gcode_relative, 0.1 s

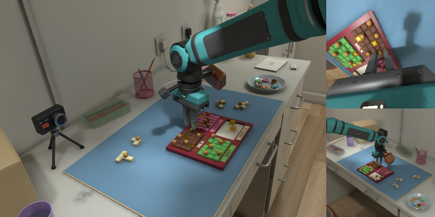R 680 -146 55, 0 0 -100, 98 -18 0, 20. Camera 261 430 527, 59 -64 -50, -77 -64 -9

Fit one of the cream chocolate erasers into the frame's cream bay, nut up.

G91 G1 X13.4 Y13.4 Z3.3 A-0.5 B0.1 C3.3 S19.9
